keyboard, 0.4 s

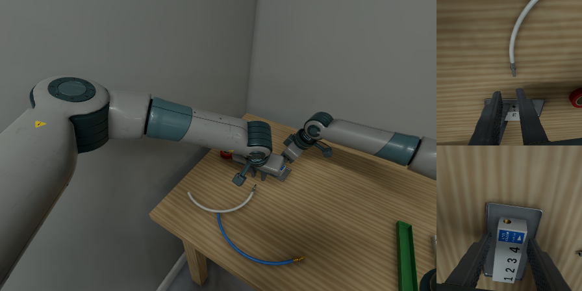R 239 620 588, -28 93 23, -64 0 -76, 56. L 134 528 457, 20 90 38, -89 0 46, 22. Camera 1450, 0 66 75, 100 0 0

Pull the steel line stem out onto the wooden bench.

R> d6 r64 s5
